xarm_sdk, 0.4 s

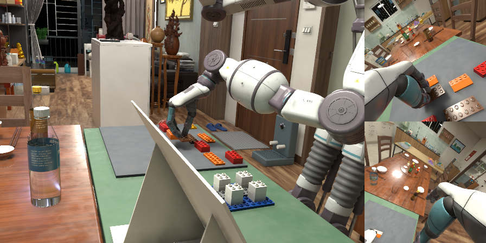R 639 -187 514, 0 0 -100, 100 0 0, 119, tips 21 -14 152, 30 130 154, 6 130 155. L 554 -58 66, -1 -1 -100, -99 -16 1, 3, tips 21 -46 153, 34 -67 154, 9 -71 155. Camera 779 1088 398, -19 -95 -25, -98 18 5
right.set_servo_cartesian([639.4, -187.4, 513.8, -179.9, 0.2, 90.0])
right.set_gripper_position(850)
right.move_thumb(21.3, -13.6, 151.9)
right.move_index(30.0, 129.6, 153.6)
right.move_middle(5.7, 130.3, 154.5)
left.set_servo_cartesian([554.4, -57.8, 65.9, 179.4, -0.4, -80.6])
left.set_gripper_position(19)
left.move_thumb(20.9, -45.9, 153.4)
left.move_index(34.2, -67.2, 154.3)
left.move_middle(9.3, -70.9, 154.6)

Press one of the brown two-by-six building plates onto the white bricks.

right.set_servo_cartesian([639.5, -187.4, 513.4, -179.9, 0.2, 90.0])
left.set_servo_cartesian([553.7, -56.5, 71.6, 179.4, -0.3, -80.6])
left.set_gripper_position(0)
left.move_thumb(23.0, -61.0, 148.5)
left.move_index(32.6, -60.3, 151.7)
left.move_middle(8.4, -63.1, 150.8)
